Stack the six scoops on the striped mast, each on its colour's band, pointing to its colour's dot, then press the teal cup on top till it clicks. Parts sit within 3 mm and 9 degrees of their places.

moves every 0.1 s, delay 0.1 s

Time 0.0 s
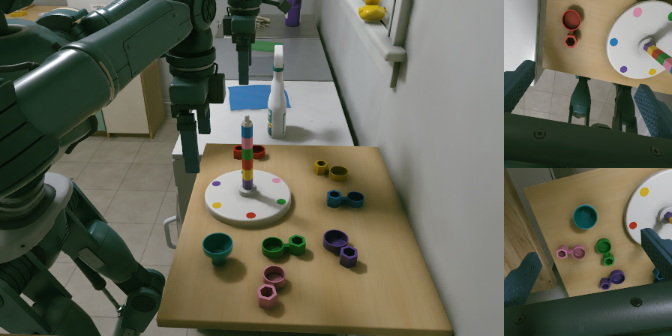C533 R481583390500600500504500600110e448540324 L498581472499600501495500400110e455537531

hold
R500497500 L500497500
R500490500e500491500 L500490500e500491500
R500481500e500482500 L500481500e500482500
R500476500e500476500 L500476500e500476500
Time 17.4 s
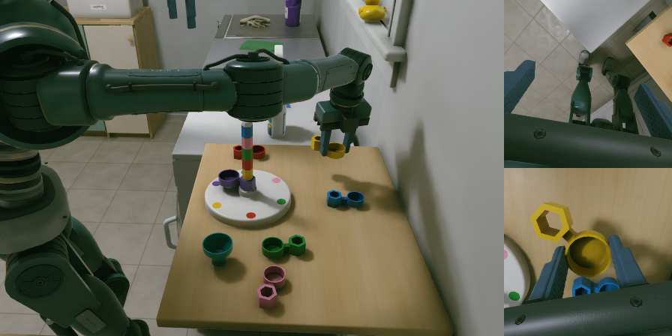C533 R550623455496599513597500526045e503556392 L456567528499600500552500415110e387523553

R500500501500500500500
R498495499500501500500
R494485497500502500500
R488474494500507500500
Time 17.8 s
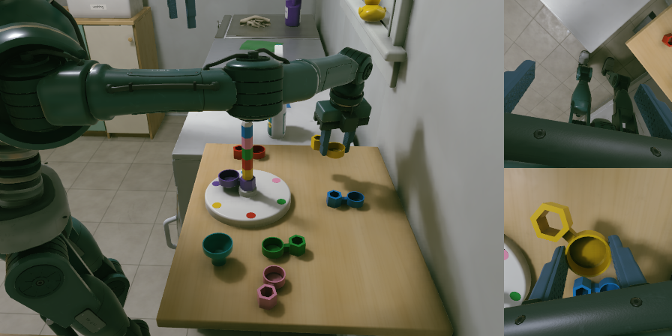C533 R550622455496599513597500526045e503556391 L456567528499600500552500415110e387523553

R479467490500516500500
R472464486500526500500
R469465483500532501500
R468466483500535501500
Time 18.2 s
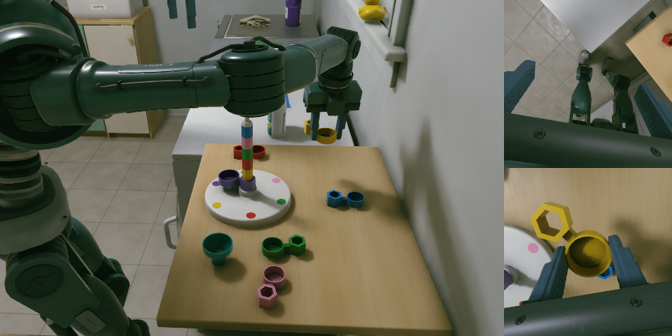C533 R540608450501599514600499498045e501546376 L456567528499600500552500415110e387523553

R468466484500536501500
R468466484500537501500
R467466484500537501500
R466468484500536501500
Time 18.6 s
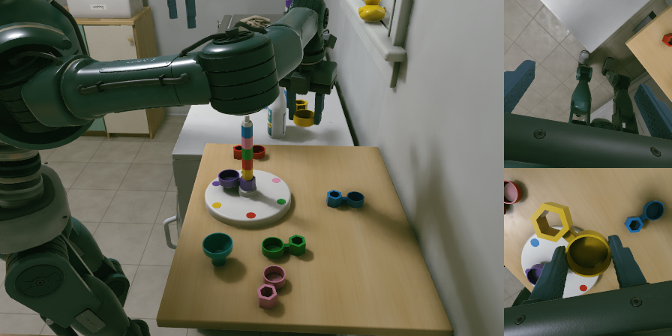C533 R529595444507599513589500454045e498541366 L456567528499600500552500415110e387523553

R464471483499536500500e490482484
R461476483499537500500e490483486
R457482483500537501500e490486487
R455490483500535501500
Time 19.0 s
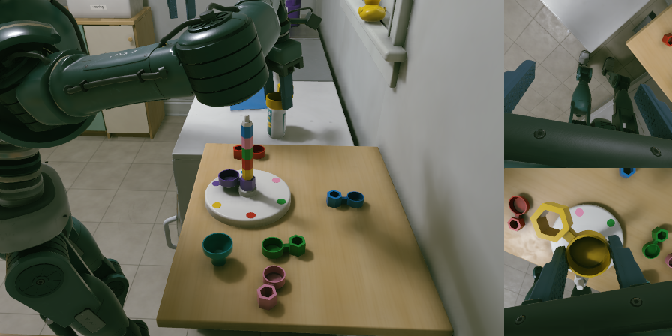C533 R514583437513599508554500416045e494534359 L456567528499600500552500414110e387523553

R455498483500531501500
R459503485499524501500
R468505488499514501500
R480505493
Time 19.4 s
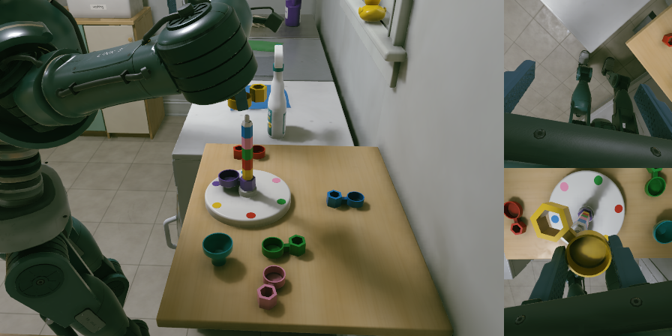C533 R495581430515599502512500401045e491531354 L456567528499600500552500415110e387523553

R492503497
hold
hold
R500500500
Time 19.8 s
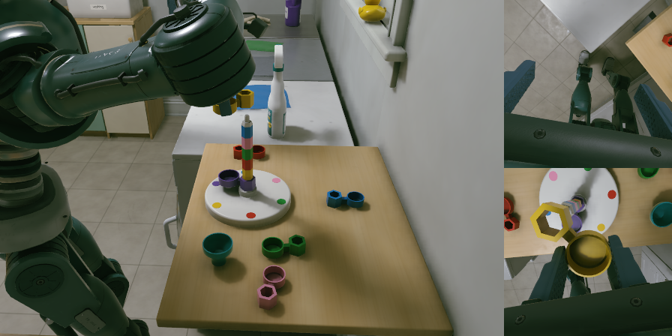C533 R490582429515599501508500400045e490531353 L456567528499600500552500415110e387523553

R500501500
R501508499
R502516498
R502520498
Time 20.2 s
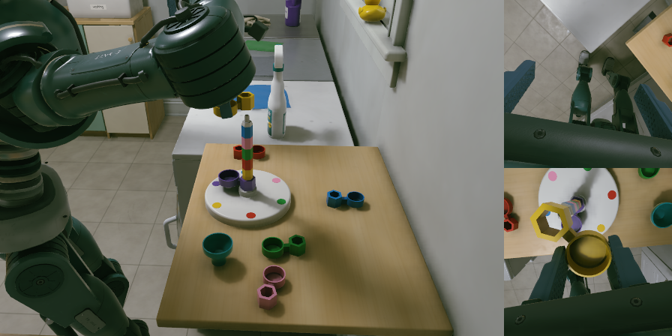C533 R491585428514599501508500400045e491533353 L456567528499600500552500415110e387523553

R501519499500501499500
R500518500e501502500
R500519500500500500500
R500525501
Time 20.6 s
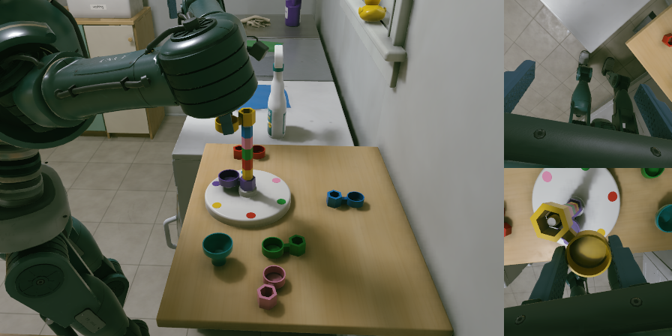C533 R491593428515599501507500400045e491535353 L456567528499600500552500415110e387523553

R500535500
R501541500
R501544500
R500544500
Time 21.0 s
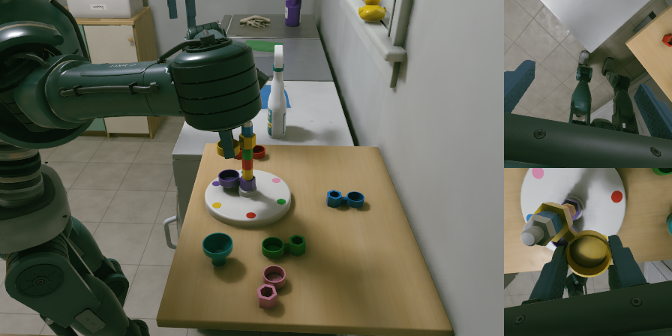C533 R491607428515599501508500400045e493540354 L456567528499600500552500415110e387523553

R500542500e506514507
R500533500e504510507
R500522501e503507505
R500511500
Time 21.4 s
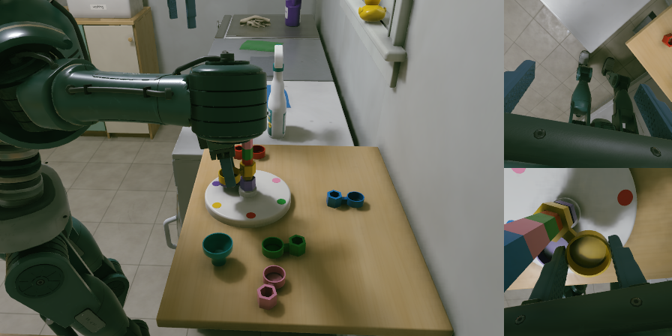C533 R491623428515599501508500400045e496546357 L456567528499600500552500415110e387523553

hold
hold
hold
R500500500500500500517
hold
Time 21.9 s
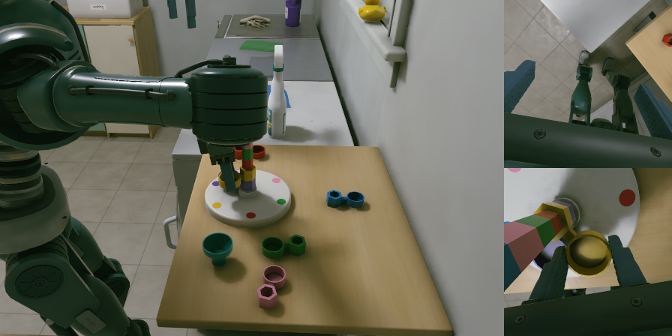C533 R491625428515599501508500400048e496547357 L456567528499600500552500415110e387523553

hold
hold
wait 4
R501500500
R503500498500501500500 B499502501
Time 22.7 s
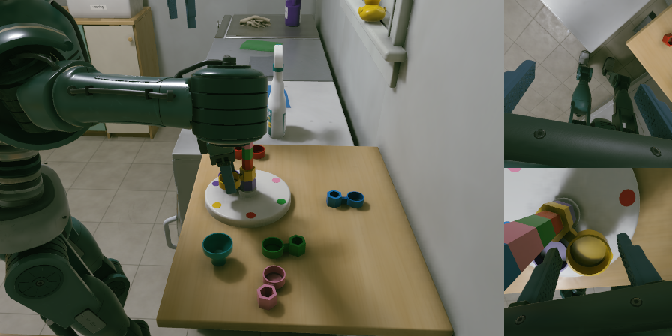C533 R491625428515599501508500400062e496547357 L456567528499600500552500415110e387523553

R505500495 B497504503
R506499493500501500500 B496506505
R508499491500501500500 B495508507
R510500489500502500500 B494509508
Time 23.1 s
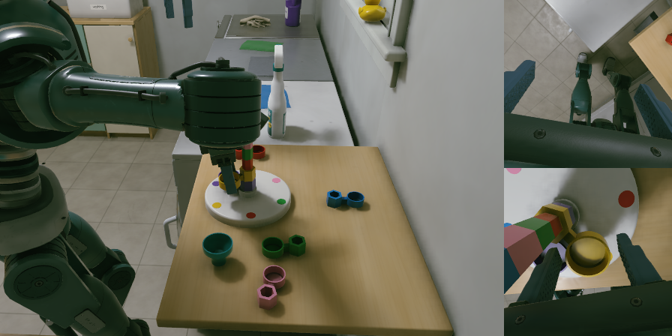C533 R491625428515599501507500400062e493548356 L452567530499600500553501415110e383523554

R512500487500502500500 B493511509
R513500486500502500500 B492512509
R514500485500502500500 B491513510
R514500485500502499500 B491513511
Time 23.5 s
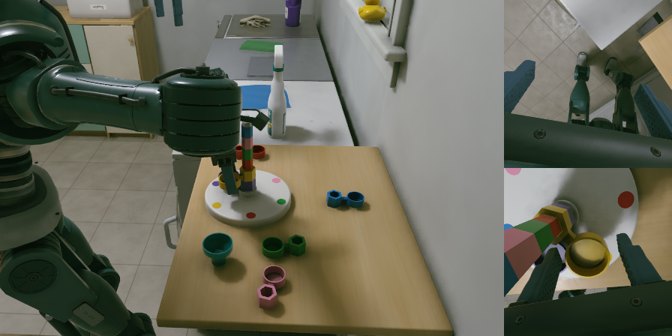C533 R491625427515599501507500400062e488549355 L445567534499600500555500416110e376523556

R514500484500502499500e491500485 B491513511
R514500484500502500500 B491513511
R514500485500502500500 B492513511
R513500486500502500500 B492512510
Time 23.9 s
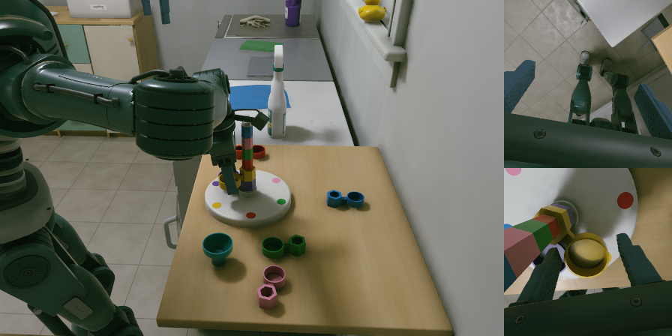C533 R491625427515599501508500400062e479550354 L435567539499600500558500419110e364523559

R512500488500502500500 B493511509
R510500489500502500500 B494509508
R508500490 B495508507
R507500492500501500500 B496506505
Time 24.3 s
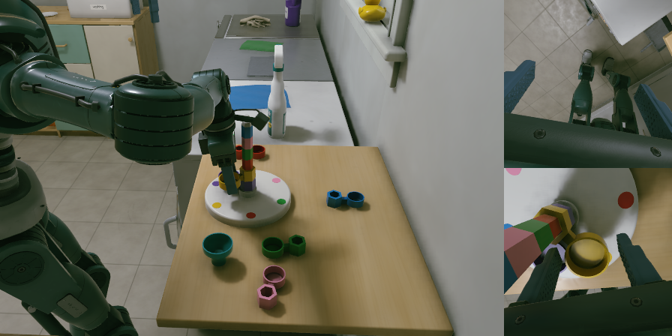C533 R491625427515599501507500400062e475551354 L428567542499600500560500420110e358523560

R505500495 B497505503
R503500497500501500500 B498502502
hold
hold
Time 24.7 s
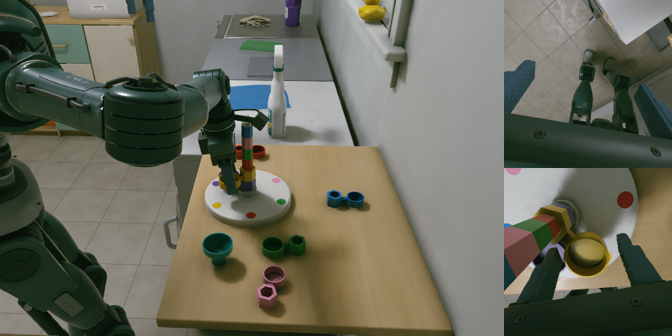C533 R491625427515599501507500400062e472552354 L425567543499600500560500420110e354523561

hold
hold
hold
R497491505
R495481513
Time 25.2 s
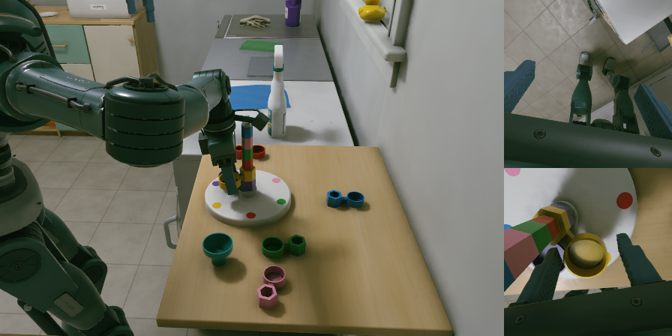C533 R491625427515599501507500400062e472552354 L426567543499600500560500420110e354523561

R491474528
R489473542
R492478551
R500487554500499501500e521482554
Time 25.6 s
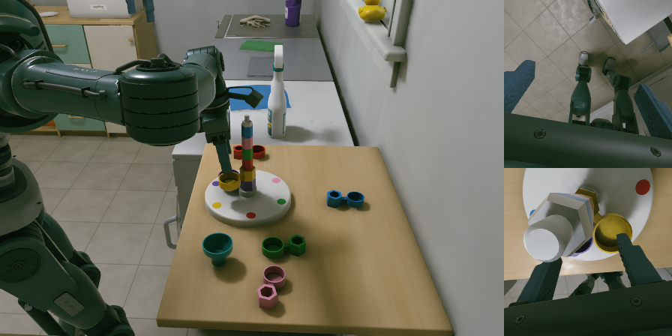C533 R488615438515599501507500400062e477547363 L426567543499600500560501420110e354523561

R511500554499492507500
R520509553498485513500
R524516547497480518500
R524519540495478519500
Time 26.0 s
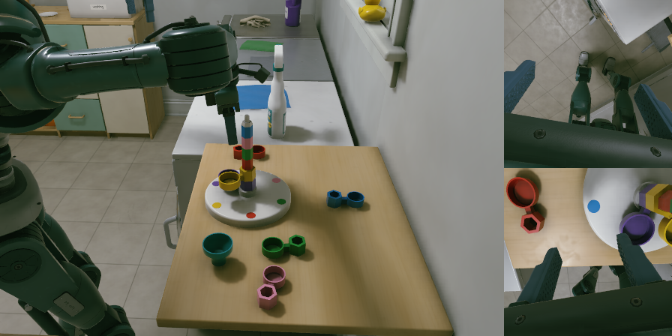C533 R492614460506600500517499402062e485543386 L425567543499600500560501420110e354523561

R521520533495479518500
R517520527494481515500
R515520523494483513500
R512520519495486511500
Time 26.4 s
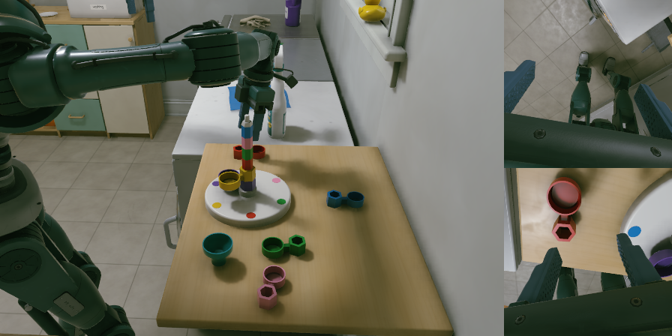C533 R500622475482598490545499411062e486551411 L426567543499600500560501420110e354523561

R509522514496490507500
R506519509497494503500
R503511504499498501500
hold
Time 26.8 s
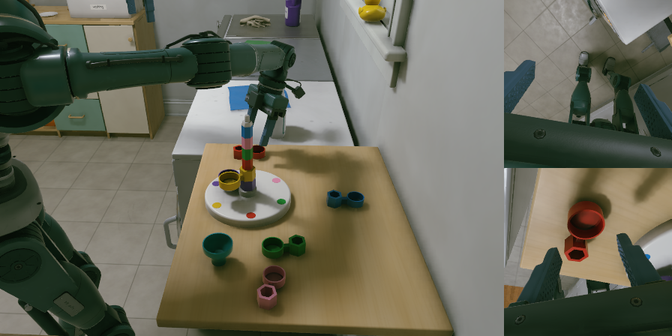C533 R504630482472594480559500419062e481560430 L426567543499600500560501420110e354523561

hold
hold
R502509500
R504519500
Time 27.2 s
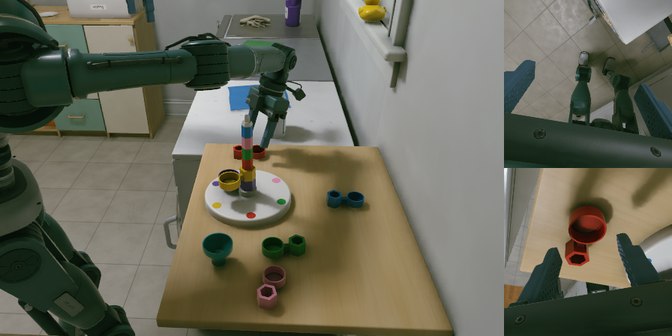C533 R504631482472594480559500419062e481561431 L426567543499600500560500420110e354523561

R503524500
R502521500
R500514500
hold
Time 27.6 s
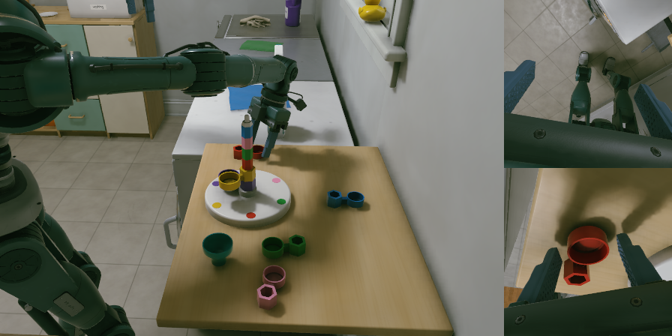C533 R505640482472594480559500419062e479566434 L426567543499600500560500420110e354523561

hold
hold
R500499500500500500460
R500500500500500500460
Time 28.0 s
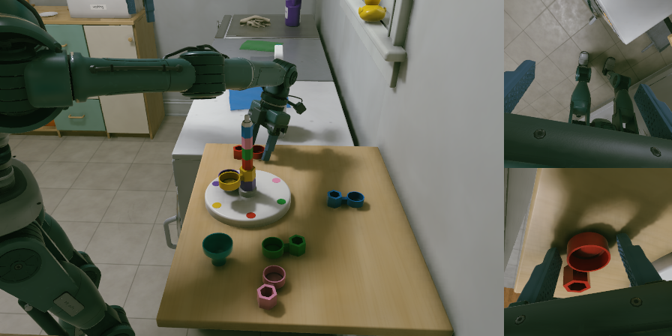C533 R505640482473594480559500419061e479567434 L426567543499600500560500420110e354523561

R500500500500500500460
R500500500500500500460
R500500500500500500490
R500500500500500500490
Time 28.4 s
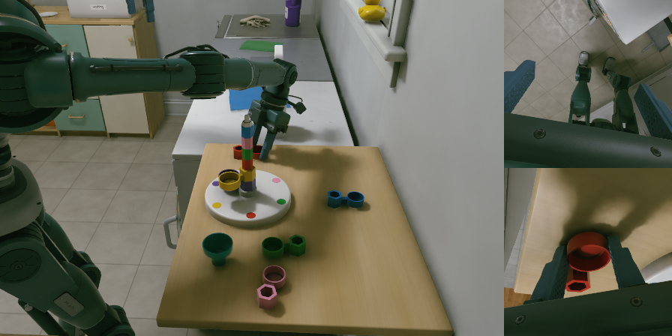C533 R505640482473594480559500419043e479567434 L426567543499600500560500420110e354523561

R500495500500500500490
R500485500
R500474497
R499465493
R499465489
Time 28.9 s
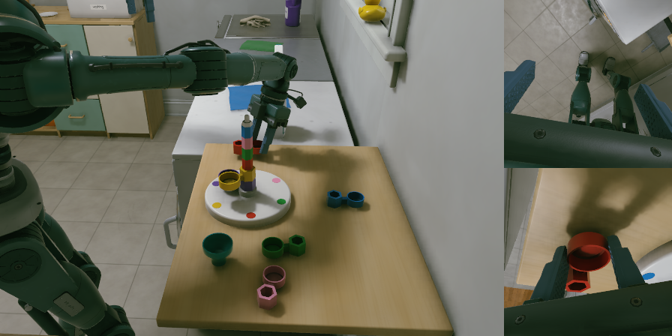C533 R505635482473594480559500419043e480563432 L426567543499600500560500420110e354523561

R499472488
R499483490
hold
hold
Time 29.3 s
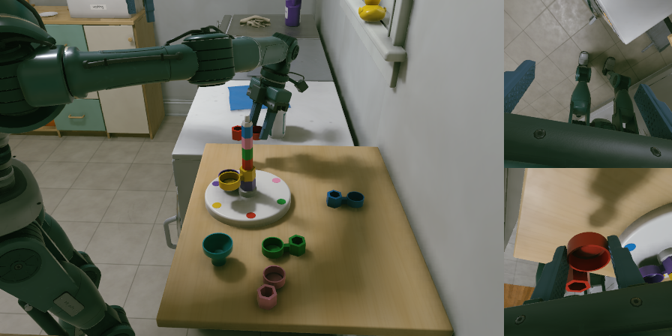C533 R505623477473594480559500419043e484556424 L426567543499600500560500420110e354523561

hold
hold
R499489496500501500500
R499477492500504500500
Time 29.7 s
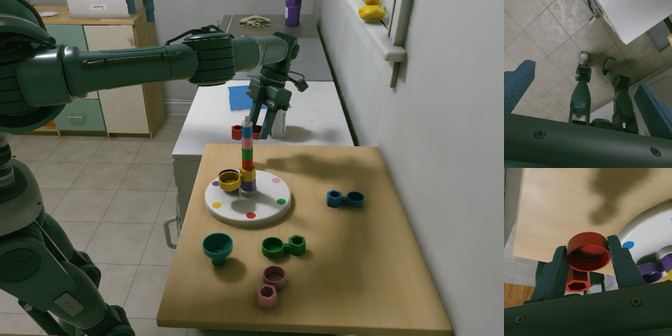C533 R505623477472594480559500419043e484556424 L426567543499600500560500420110e354523561

R498465484500513500500e506479473
R496459477500524501500e506475460
R496456472500532501500
R497456470500536501500
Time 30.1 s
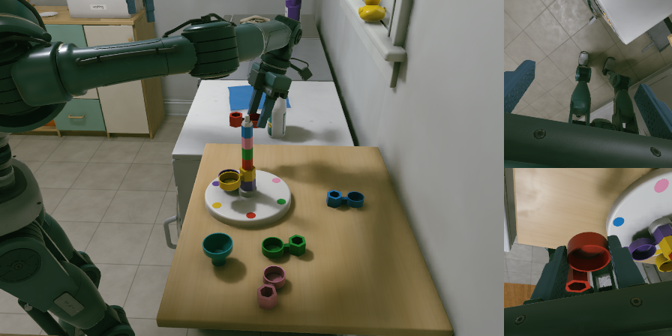C533 R504610471469594486543500410043e486548413 L426567543499600500560500420110e354523561

R498458470500536501500
R500458469500537501500
R501460466500537501500
R500464463500537501500
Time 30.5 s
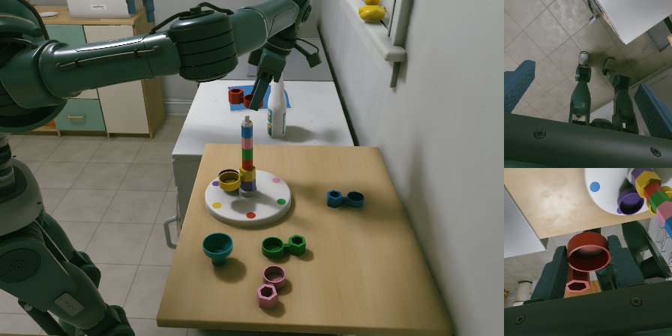C533 R503592458466594504491501400043e485540390 L426567543499600500560500420110e354523561

R498473458500538500500
R497483454499537500500
R496494451499534501500
R495501453500530501500
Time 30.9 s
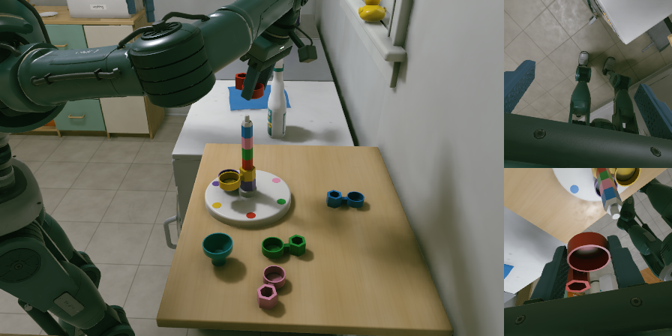C533 R503580441474594521441501419043e478540366 L426567543499600500560500420110e354523561

R495505462500520501500
R496505473500509500500
R499503486499502500500
R500501495
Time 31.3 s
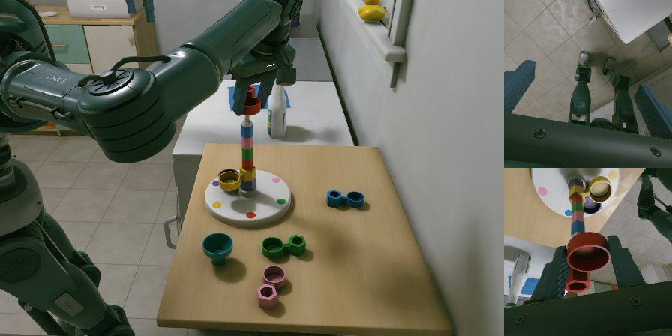C533 R501581425480594529419501441043e468548350 L426567543499600500560500420110e354523561

hold
R500500500500500500500
R500501500
R500508499
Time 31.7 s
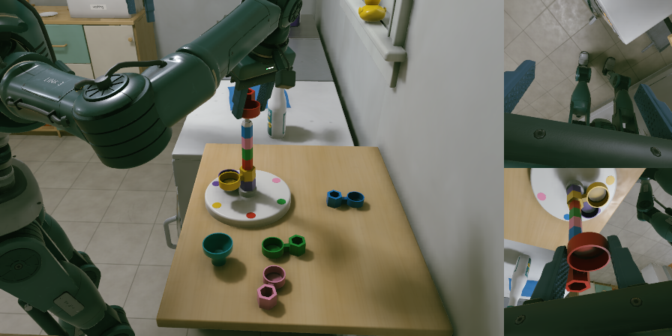C533 R501582423480594528419501441043e467548349 L426567543499600500560500420110e354523561

R500516499499501500500
R500520499
R500520500
R500517500
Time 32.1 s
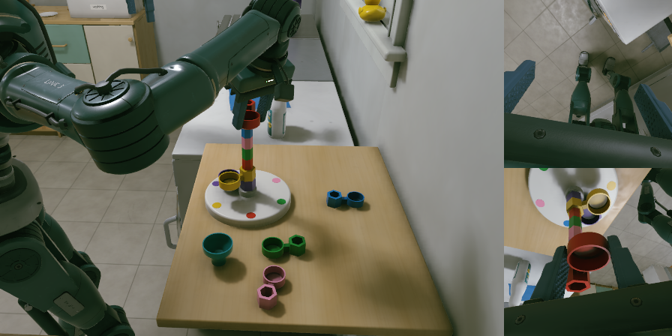C533 R501589423481594527419500442043e467550348 L426567543499600500560500420110e354523561

R500516500
R500519500
R500524500
R500532500
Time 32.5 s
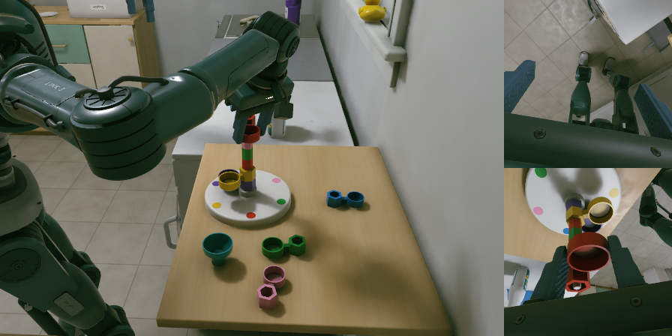C533 R501597423481594527419500442043e466551348 L426567543499600500560500420110e354523561

R501538500
R501541500
R501538500
R500529500e501500502
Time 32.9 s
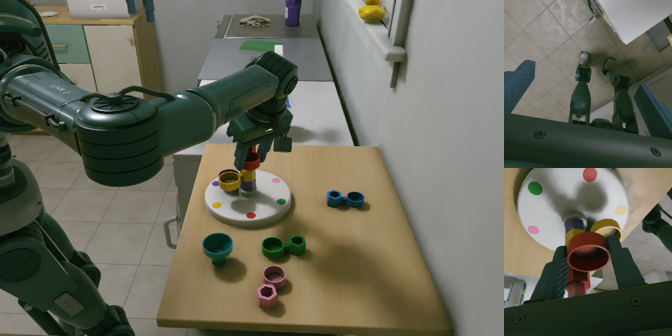C533 R501612423480594527419500441043e466553348 L426567543499600500560500420110e354523561

R500520500e501499502
R500510500e500499502
hold
hold
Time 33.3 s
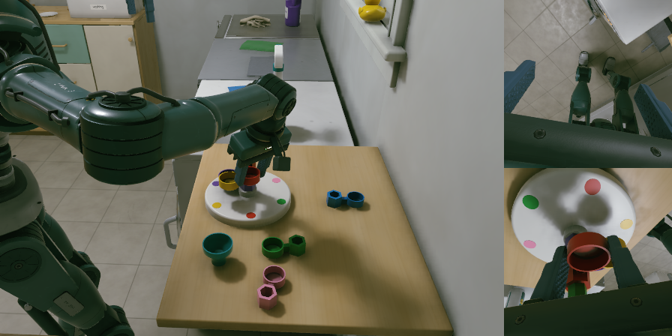C533 R501619423481594528419500442043e467553348 L426567543499600500561500420110e354523561

hold
R500500500500500500517
hold
hold
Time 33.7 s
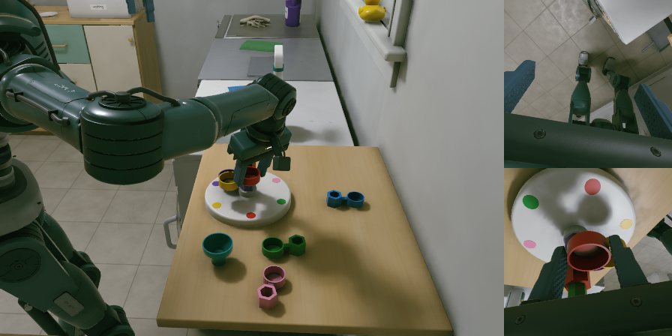C533 R501619423481594527419500442050e467553348 L426567543499600500560500420110e354523561

hold
hold
hold
R503493494499498499500
R506487485497494498500
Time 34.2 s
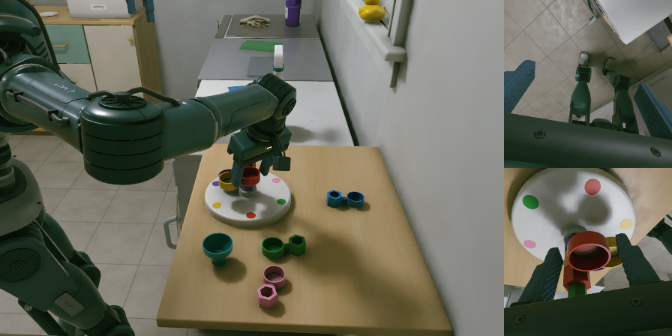C533 R501619423481594527419500441060e467553348 L426567543499600500560500420110e354523561

R510489472493486494500
R514497461490478490500
R517508454489473487500
R518517455489472486500
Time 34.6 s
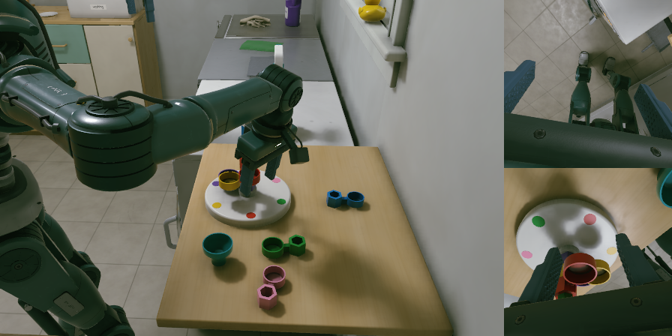C533 R506616408488599511439501421060e464554345 L426567543499600500560500420110e354523561

R517526460490472485500
R515530469492474485500
R509529481495482489500
R505523490497490493500
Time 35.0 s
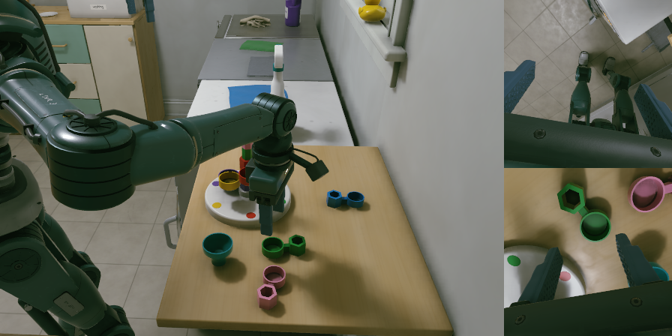C533 R512628394506600498471500404060e459557341 L426567543499600500560500420110e354523561

R502513496499496497500
hold
R500501500500500500500
hold
R500502500
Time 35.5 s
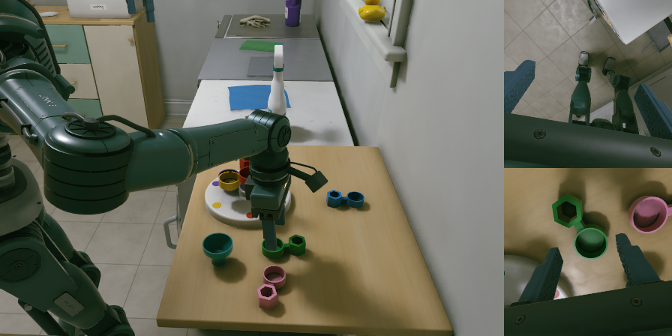C533 R513631393509600498474500403060e459557341 L426567543499600500560500420110e354523561

R499509499
R498518499
R499522500
R500520500
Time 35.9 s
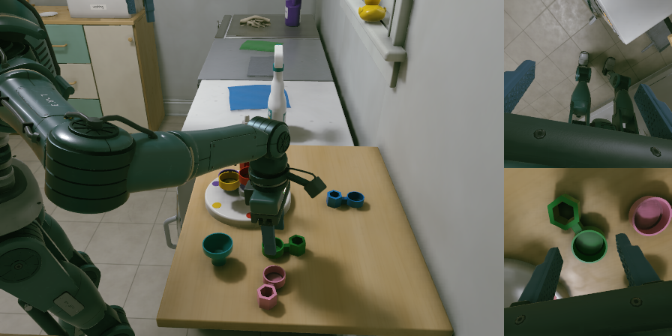C533 R512635393508600497474500403060e460557341 L426567543499600500560500420110e354523561

R500512500500499500500
hold
R500500500
R500500500
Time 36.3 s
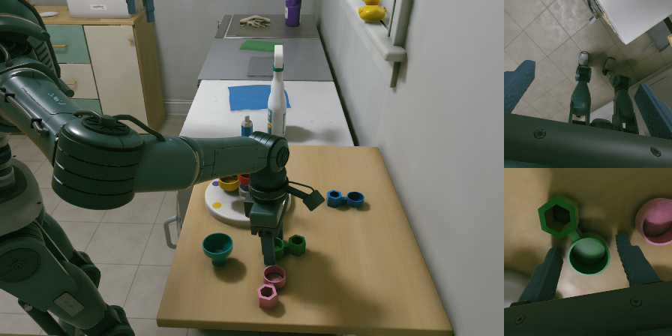C533 R512641393508600497475500403060e461557342 L426567543499600500560500420110e354523561

R500500500500500500460
R500500500500500500460
R500500500500500500460
R500500500500500500460
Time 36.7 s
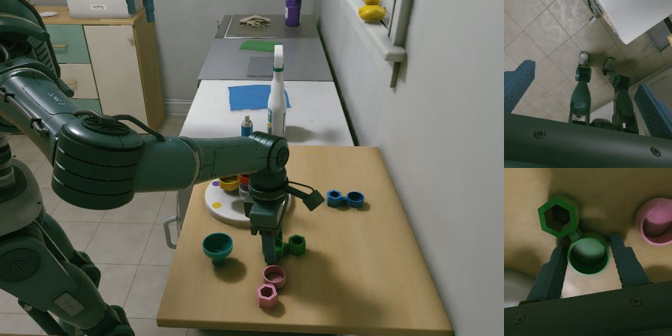C533 R512641393508600498475500403041e461557342 L426567543499600500560500420110e354523561

R500500500500500500460
hold
R500498500
R500490500
R500479501500499500500
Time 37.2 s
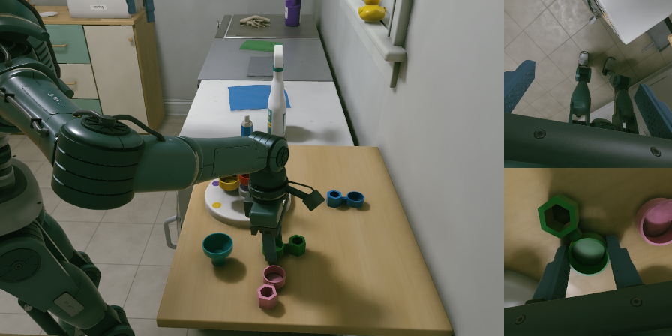C533 R512640393508600497475500403040e461557342 L426567543499600500560500420110e354523561

R500469505500491500500
R500465509500483500500
R499470512500483500500
R499478512500487500500
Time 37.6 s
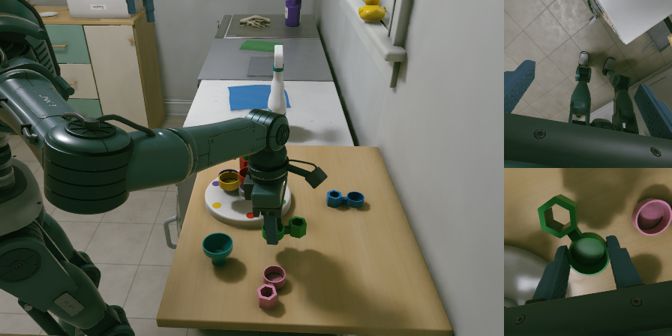C533 R512627395509600499491500400040e459557341 L426567543499600500560500420110e354523561

R500488508500493500500
hold
hold
hold
